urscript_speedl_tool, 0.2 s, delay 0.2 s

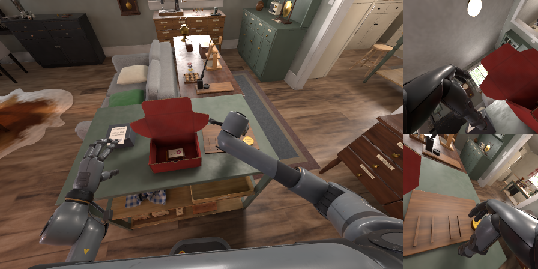R 151 545 439, -1 100 1, 55 0 84, 72, tips 17 2 124, 28 91 125, 6 91 124, -17 92 121. L -315 457 276, 6 56 82, -4 83 -56, 96, tips 17 13 122, 29 -106 123, 6 -107 125, -18 -107 121. Base. Head -4 50. Camera 649, 0 77 64, 100 0 0

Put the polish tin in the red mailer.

speedl(in_tool([-0.087, 0.174, 0.063, -0.01, -0.03, 0.54]), a=5) # right
rq_move(65) # right
set_thumb([0.000, 0.000, 0.000]) # right
set_index([0.000, 0.000, 0.000]) # right
set_middle([0.000, 0.000, 0.000]) # right
set_ring([0.000, 0.000, 0.000]) # right
speedl(in_tool([0.000, 0.000, 0.000, 0.00, 0.00, 0.00]), a=5) # left
rq_move(0) # left
set_thumb([0.000, 0.000, 0.000]) # left
set_index([0.000, 0.000, 0.000]) # left
set_middle([0.000, 0.000, 0.000]) # left
set_ring([0.000, 0.000, 0.000]) # left
set_base([0.000, 0.000, 0.00])
set_head([0.00, 0.00])
